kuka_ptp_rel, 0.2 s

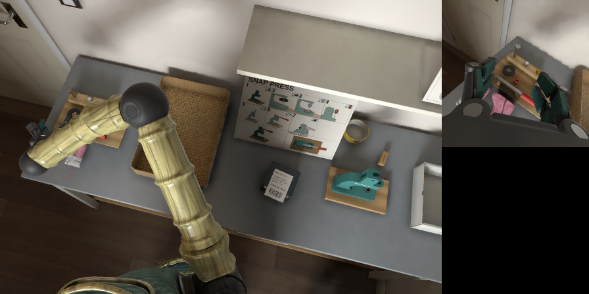R joints 123 1 53 104 63 73 123, 798 128 207, 79 -21 -58, -25 -97 1, 78. Torso joints 629. Base. Camera 95 -223 1370, 32 -14 -94, -37 -93 1

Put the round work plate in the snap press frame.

PTP_REL {A1 -2.82, A2 0.54, A3 -1.40, A4 -4.82, A5 -0.46, A6 -3.18, A7 -3.33}
